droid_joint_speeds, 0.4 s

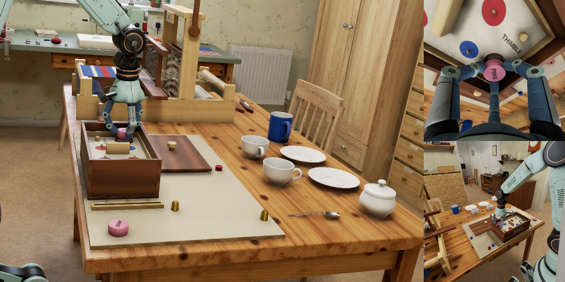R joints -2 0 122 5 43 -92, 366 30 102, 4 7 -100, -1 100 7, 37, tips 0 -26 146, 23 13 146, -23 13 146. Torso joints 114. Base. Camera -51 -1200 524, 47 83 -31, 88 -45 12

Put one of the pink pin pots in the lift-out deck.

[0.01, 0.01, 0.06, 0.03, -0.10, -0.04, 0.85, 0.000, 0.005, -0.003, -0.001, -0.003, 0.000, 0.005, -0.005, -0.003, 0.000, 0.000, 0.000, 0.000]
